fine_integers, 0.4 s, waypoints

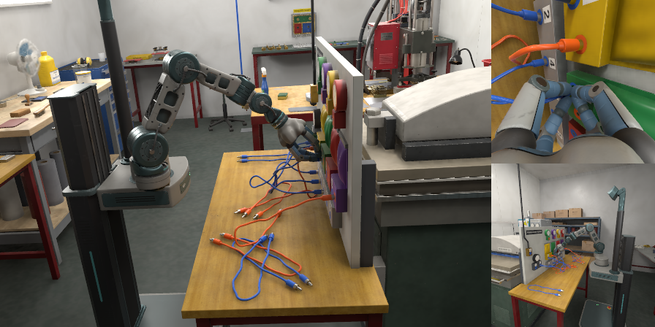R 641 -8 981, 69 0 -73, 52 -71 48, 6, tips 0 -16 154, 7 0 157, 0 9 157, -17 0 155. Base. Camera 522 -1462 1522, -8 93 -36, 100 6 -7
64148,-813,98054,24796,10306,9864,615,0,-1639,15431,667,0,15654,0,876,15693,-1657,0,15472,0,0,0

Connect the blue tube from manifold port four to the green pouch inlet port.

64187,-815,98076,24775,10235,9883,1112,0,-2245,15738,2110,0,15668,0,2108,15692,-2164,0,15677,44,0,-5
